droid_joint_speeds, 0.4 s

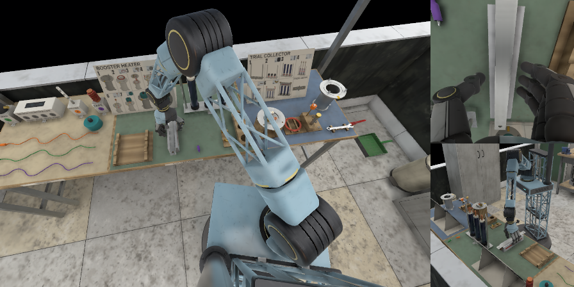R joints -42 55 9 91 -9 37 -52, 533 537 814, -6 -2 -100, -28 96 0, 69, tips 0 -48 176, 30 45 178, 0 44 178, -30 45 178. Torso joints 555. Camera 4 212 1687, 47 6 -88, 12 -99 0

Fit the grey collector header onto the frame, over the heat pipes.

[-0.02, 0.08, -0.03, -0.04, 0.03, -0.04, -0.04, 0.55, 0.000, 0.000, 0.000, 0.000, 0.000, 0.000, 0.000, 0.000, 0.000, 0.000, 0.000, 0.000, -0.003]
